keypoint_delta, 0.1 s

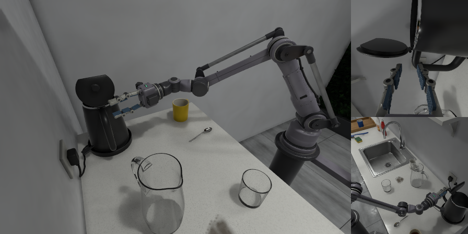R -202 323 507, -82 8 -57, 6 100 5, 39. Camera 1451, -1 58 81, 100 1 0

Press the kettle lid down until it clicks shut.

R503456473491567525491489522
